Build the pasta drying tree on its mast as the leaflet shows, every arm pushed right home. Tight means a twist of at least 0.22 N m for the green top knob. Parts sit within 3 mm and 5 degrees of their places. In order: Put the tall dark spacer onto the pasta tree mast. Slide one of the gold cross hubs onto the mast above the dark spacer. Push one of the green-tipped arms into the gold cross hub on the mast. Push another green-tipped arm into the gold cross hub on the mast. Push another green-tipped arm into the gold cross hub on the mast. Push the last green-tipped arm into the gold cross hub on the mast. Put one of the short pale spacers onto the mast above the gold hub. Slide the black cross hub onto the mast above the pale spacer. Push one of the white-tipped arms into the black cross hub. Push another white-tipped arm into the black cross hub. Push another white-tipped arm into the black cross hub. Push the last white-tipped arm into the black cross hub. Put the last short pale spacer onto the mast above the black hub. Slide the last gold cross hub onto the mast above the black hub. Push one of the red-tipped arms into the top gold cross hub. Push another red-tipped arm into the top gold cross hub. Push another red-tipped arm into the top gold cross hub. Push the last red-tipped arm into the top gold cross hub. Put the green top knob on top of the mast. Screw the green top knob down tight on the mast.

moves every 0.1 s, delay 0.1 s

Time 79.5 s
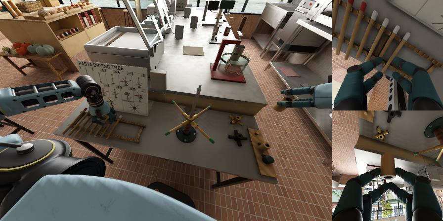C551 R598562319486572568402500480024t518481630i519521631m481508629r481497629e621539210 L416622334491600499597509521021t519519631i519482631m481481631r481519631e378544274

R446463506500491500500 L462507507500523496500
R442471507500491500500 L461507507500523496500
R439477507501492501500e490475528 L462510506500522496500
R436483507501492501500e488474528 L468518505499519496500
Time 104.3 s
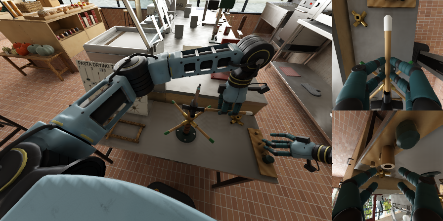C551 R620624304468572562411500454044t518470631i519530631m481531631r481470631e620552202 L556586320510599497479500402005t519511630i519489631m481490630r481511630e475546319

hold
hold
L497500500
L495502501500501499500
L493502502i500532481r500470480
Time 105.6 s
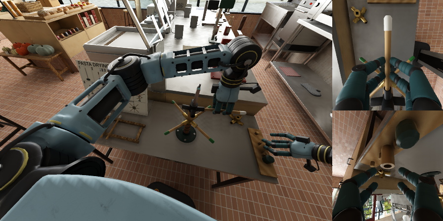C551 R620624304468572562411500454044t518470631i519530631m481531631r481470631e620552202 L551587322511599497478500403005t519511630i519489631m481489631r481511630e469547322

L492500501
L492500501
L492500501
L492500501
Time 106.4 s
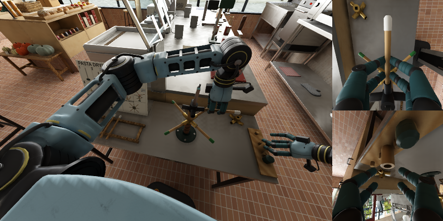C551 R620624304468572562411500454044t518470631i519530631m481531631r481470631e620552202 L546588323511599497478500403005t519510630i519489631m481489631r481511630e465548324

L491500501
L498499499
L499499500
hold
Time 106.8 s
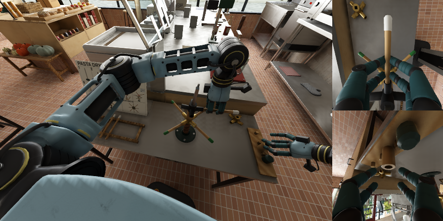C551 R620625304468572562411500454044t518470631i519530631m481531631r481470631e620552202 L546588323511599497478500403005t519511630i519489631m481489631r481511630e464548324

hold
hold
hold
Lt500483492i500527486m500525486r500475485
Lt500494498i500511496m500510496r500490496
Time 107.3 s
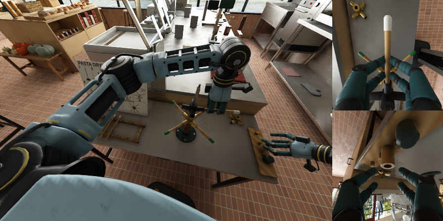C551 R620624304468572562411500454044t518470631i519530631m481531631r481470631e620552202 L546588323511599497478500402005t519511630i519489631m481489631r481511630e465548324

Lt500501500i500499500m500499500r500501500
Lt500503500i500497500m500497500r500503500
Lt500505500i500495500m500495500r500504500
L498499499t500506500i500493499m500494500r500506500
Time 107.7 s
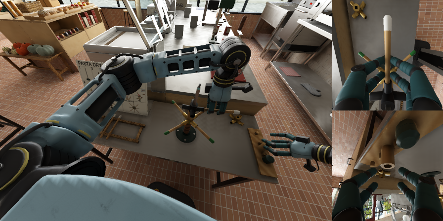C551 R620624304468572562411500454044t518470631i519530631m481531631r481470631e620552202 L546588323511599497478500403012t519514631i519486632m481486631r481514631e465548324

L499493499i500495499
L501486499500499500500r500503500
L509480503500496500500
L515479510500492500500
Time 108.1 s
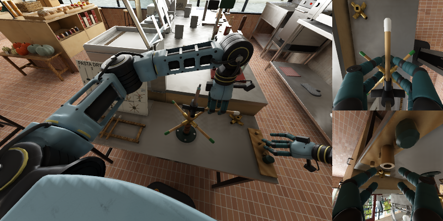C551 R620624304468572562411500454044t518470631i519530631m481531631r481470631e621552202 L547584323511599497479500402021t519519631i519481631m481482631r481518631e466546323

L508484528501488501500
L494492547501485501500
L478497559501483501500
L467499559500482500500
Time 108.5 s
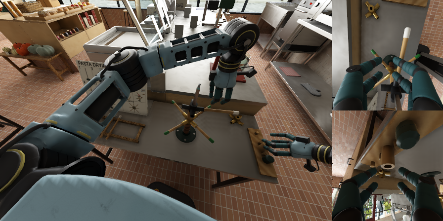C551 R620625304468572562411500454044t518470631i519530631m481531631r481470631e620552202 L547580337510600499496499400021t519519631i519481631m481481631r481518631e469543322

L455499549501481501500
L445500535501481501500
L436500520501482501500
L431502509500483501500
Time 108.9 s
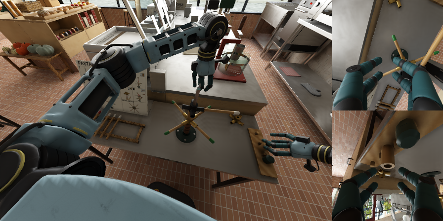C551 R620624303468572562411500454044t518470631i519530631m481531631r481470631e620552202 L531580351509600502518500402021t519519631i519481631m481481631r481518631e455543325

L430505501499483502500
L430509497499483502500
L431514494499483502500
L432518492499484502500
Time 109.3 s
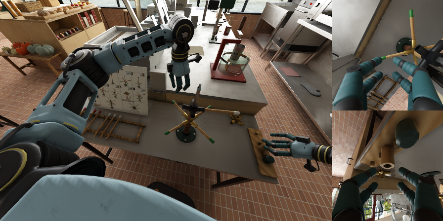C551 R620624303468572562411500454044t518470631i519530631m481531631r481470631e621552202 L507583352507600504538500408021t519519631i519481631m481481631r481518631e432547326

L434522491498484502500
L435525490498484502500
L435526489498483502500
L435527489498483502500
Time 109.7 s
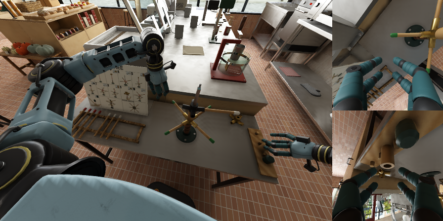C551 R620624303468572562411500454044t518470631i519530631m481531631r481470631e621552202 L484591349505600504556500417021t519519631i519481631m481481631r481518631e411551319

L436527489498484502500
L436527489498484501500
L436526489499484501500
L436526489499484501500
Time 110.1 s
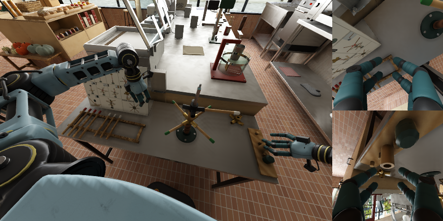C551 R621624304468572562411500454044t518470631i519530631m481531631r481470631e621552202 L462601346504600503571500430021t519519631i519481631m481481631r481518631e394553305

L436526489499484502500
L436527489498484502500
L437526489498484501500
L437526489499484501500
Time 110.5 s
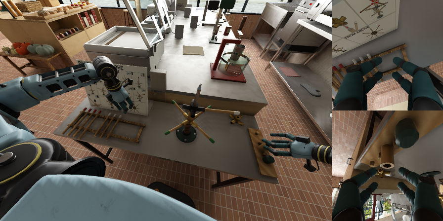C551 R621624304468572562411500454044t518470631i519530631m481531631r481470631e621552202 L440610342502600502583500445021t519519631i519481631m481481631r481518631e383551289

L437526489499483501500
L437526489499484501500e487494462
L437526489499484501500
L440527490499485501500
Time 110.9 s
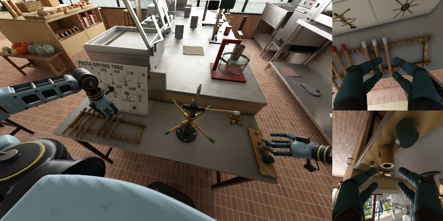C551 R621624304468572562411500454044t518470631i519530631m481531631r481470631e621552203 L417620339501600501593499463021t519519631i519481631m481481631r481518631e377548275

L450532492499487501500
L464536494499491501500
L480533496500495501500
L491525498
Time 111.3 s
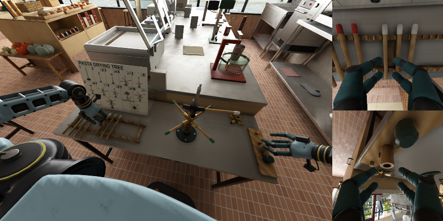C551 R621624304468572562411500454044t518470631i519530631m481531631r481470631e621552203 L403632337501600500597499475021t519519631i519481631m481481631r481518631e377547272

L498514499
L500506499
hold
hold
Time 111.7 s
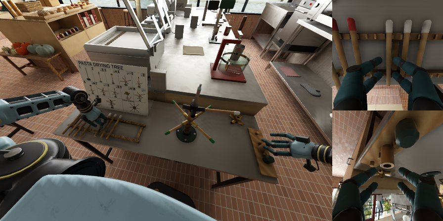C551 R621624304468572562411500454044t518470631i519530631m481531631r481470631e621552203 L402635337500600500597500475021t519519631i519481631m481481631r481518631e377548273

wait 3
L501499499
hold
L501500499
L501500499
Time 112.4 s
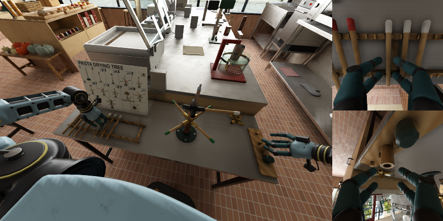C551 R621624304468572562411500454044t518470631i519530631m481531631r481470631e621552203 L403635337500600500597500475021t519519631i519481631m481481631r481518631e377548273

hold
hold
L500503498
L500508497t500495500i500505500m500505500r500496500
L500511497
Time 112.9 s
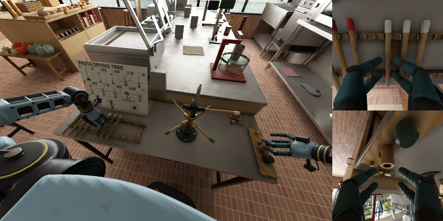C551 R621624304468572562411500454044t518470631i519530631m481531631r481470631e621552203 L403636337500600500597500475021t519519631i519481631m481481631r481518631e377548273

L500511499t500495500m500505500
L500507499t500495500i500505500m500505500r500496500
L500504499t500495500i500505500m500505500r500496500
Lt500497500m500505500
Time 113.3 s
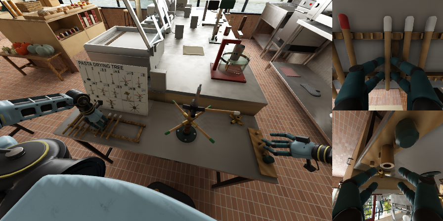C551 R621624304468572562411500454044t518470631i519530631m481531631r481470631e621552202 L403640336500600500597500475009t519512631i519487631m481487631r481514631e377548274

L500500499t500501500i500499500m500500499r500496501
Lt500492497i500512495m500513495r500490496
L500499499t500483492i500524488m500525487r500478489
L500493499t500478488i500533480m500533480r500470481
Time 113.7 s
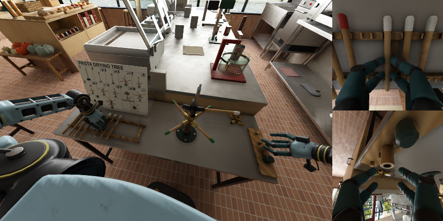C551 R621624304468572562411500454044t518470631i519530631m481531631r481470631e621552203 L403640336500600500597500475006t519511631i519488631m481489631r481511631e377548274

L501485499
L506471500
L514460502e498499491
L526452504501499500500e499502496
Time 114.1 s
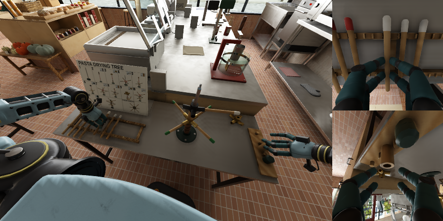C551 R621624304468572562411500454044t518470631i519530631m481531631r481470631e621552203 L405631337500600500597500475005t519510630i519488631m481489631r481510631e377547271

L537449505
L544448506501499499500
L547449506
L547449507501500499500
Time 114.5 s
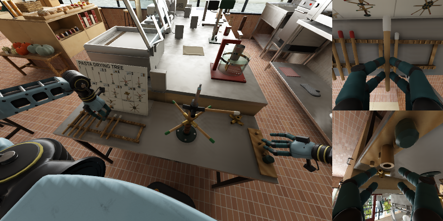C551 R621624304468572562411500454044t518470631i519530631m481531631r481470631e621552203 L419613339500600502597500476005t519510630i519488631m481489631r481510631e377548274

L548450507
L551453507501500500500
L554457507
L558462508501499499500
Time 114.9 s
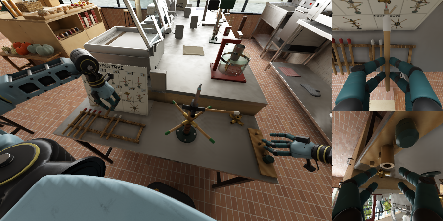C551 R621624304469572562411500454044t518470631i519530631m481531631r481470631e621552203 L437597341500600503597500476005t519510630i519488631m481489631r481510630e382550287

L560466509
L563472509502500499500
Re500501501 L565477509502500499500e542498551
L567483509
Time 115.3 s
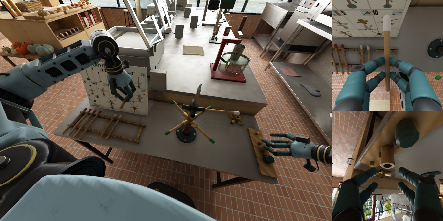C551 R621624304469572562411500454044t518470631i519530631m481531631r481470631e621552202 L458587345501600505597500477005t519510630i519488631m481489631r481510630e394551305

L567488509
L568494509502500499500
L568497509
L568499510502499499500
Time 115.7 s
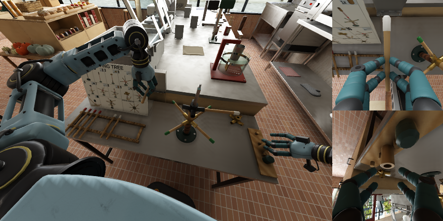C551 R621625304469572562411500454044t518470631i519530631m481531631r481470631e621552202 L482584348501600506597500477005t519510630i519488631m481489631r481510630e412550319

L568499510502499499500
L568500511
L568500512503500499500t500481490i500532480r500471481
L567500514
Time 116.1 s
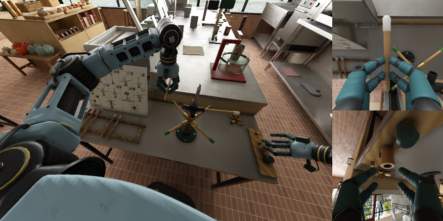C551 R620625304469572562411500454044t518470631i519530631m481531631r481470631e621552202 L506583352501600507598501478005t519510630i519488631m481489631r481510630e435548326

L566500516503500498500
L562501516503500498500
L554503513
L536506504
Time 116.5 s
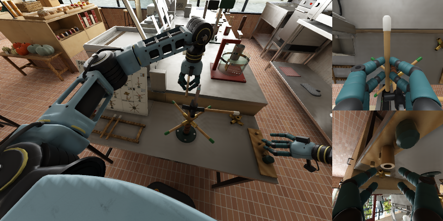C551 R620625303468572562411500454044t518470631i519530631m481531631r481470631e620552202 L528584357501600508598501478005t519510630i519488631m481489631r481510630e458546325

L518509496
L505507494
hold
L499501499501500499500
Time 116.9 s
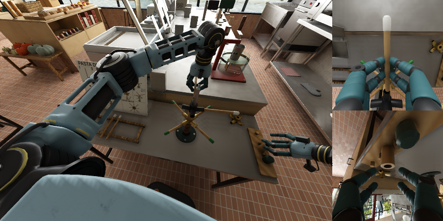C551 R620625304468572562411500454044t518470631i519530631m481531631r481470631e621552202 L534586356502600510598500478005t519510630i519488631m481489631r481510630e462547324

L499500499
hold
hold
hold
hold
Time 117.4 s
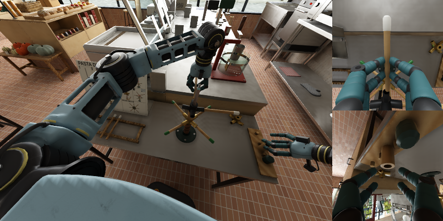C551 R620625304468572562411500454044t518470631i519530631m481531631r481470631e620552202 L534586356503599510598500478005t519510630i519488631m481489631r481510630e461547324

L497500499
hold
hold
L497499500
hold
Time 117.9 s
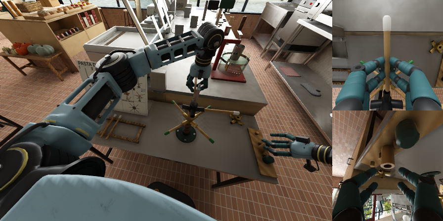C551 R620625304468572562411500454044t518470631i519530631m481531631r481470631e620552202 L533587356503599510598500478005t519510630i519488631m481489631r481510630e461547325

hold
hold
L498500498
L498501497500501500500
L497502495
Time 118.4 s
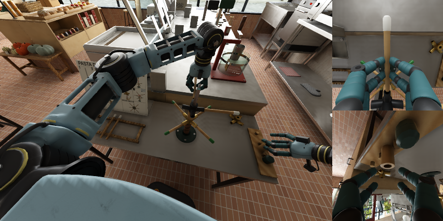C551 R620625303468572562411500454044t518470631i519530631m481531631r481470631e620552202 L533587356503599510598500478005t519510630i519488631m481489631r481510630e461547325

L497501494
L497501493
L497500492
L497500492t500482491i500532479m500532479
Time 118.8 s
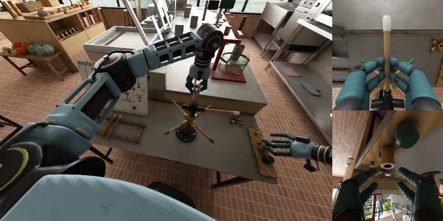C551 R620625303468572562411500454044t518470631i519530631m481531631r481470631e620552202 L532587354503599510597500477005t519510630i519488631m481489631r481510630e459547325

L497500492499500500500
L497500493
L497500493
L497500493
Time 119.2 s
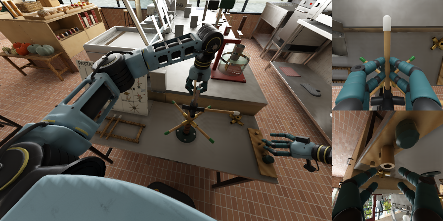C551 R620625304468572562411500454044t518470631i519530631m481531631r481470631e620552202 L532587352502600509597500477005t519510630i519489631m481489631r481510630e458548325

L497500492
L498500492
L498500492
L497500493
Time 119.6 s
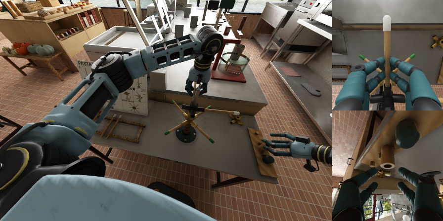C551 R620625304468572562411500454044t518470631i519530631m481531631r481470631e620552202 L531588350502600509597500477005t519510630i519489631m481489631r481510630e457548326

L497500493
L497500493
L497500492
L497500492
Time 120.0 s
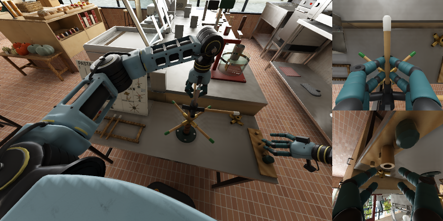C551 R620625304468572562411500454044t518470631i519530631m481531631r481470631e620552202 L531588347502600509597500477005t519510630i519489631m481489631r481510630e456548326

L497500492
L499499499
hold
hold
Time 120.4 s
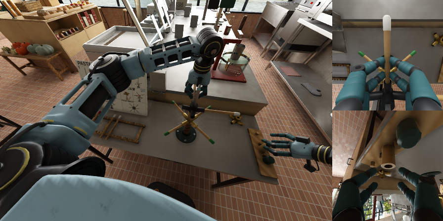C551 R620625303468572562411500454044t518470631i519530631m481531631r481470631e620552201 L531588346502600509597500477005t519510630i519489631m481489631r481510630e456548325

hold
hold
hold
Lt500488495i500522489m500522489r500480489
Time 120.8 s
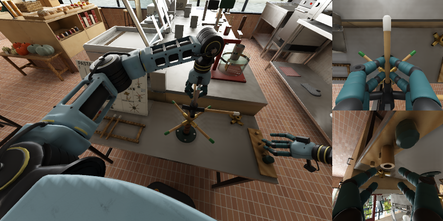C551 R620625303468572562411500454044t518470631i519530631m481531631r481470631e620552202 L531588347502600509597500477005t519510631i519488631m481489631r481511630e456548326

Lt500497499i500506498m500505498r500495498
L499500499500501500500t500501500i500498500m500498500r500501500
Lt500503500i500496500m500496500r500503500
Lt500506500i500494500m500494500r500506500
L498498499t500507500i500494500m500494500r500507500
L498493500i500497500m500496500r500505500
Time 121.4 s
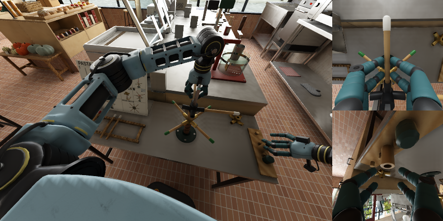C551 R620625303468572562411500454044t518470631i519530631m481531631r481470631e620552202 L531588347502600509597500476015t519515631i519483631m481484631r481515631e456548326

L498487503500499500500t500502500r500502500
L497481512
L492478519
L474483516500500500500
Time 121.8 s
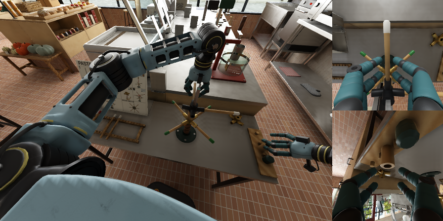C551 R620625304468572562411500454044t518470631i519530631m481531631r481470631e620552202 L531583349502600509597500477021t519518631i519481631m481481631r481519631e457546325

L453492507499500500500
L438501499e443500504
L433508495e436500499
L435514491498500501500e437505494
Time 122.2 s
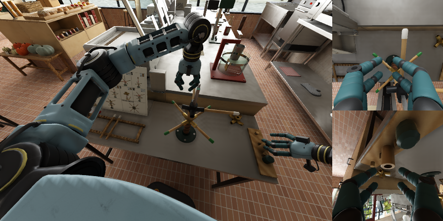C551 R620625303468572562411500454044t518470631i519530631m481531631r481470631e620552202 L515581352503600509597500477021t519518631i519481631m481481631r481519631e439545326

L438520489
L440524488497501501500
L440527488
L439527488
